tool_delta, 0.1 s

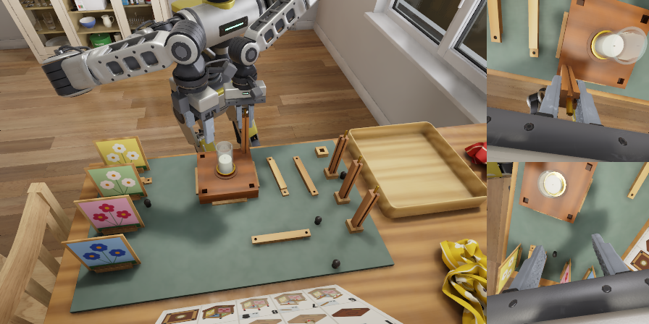R -104 449 494, 0 100 0, 66 0 -75, 65. L 4 555 637, 2 99 -17, -99 0 -14, 19. Base. Camera 732, 0 75 66, 100 0 0

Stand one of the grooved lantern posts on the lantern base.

L500500502500500499481 B500500500
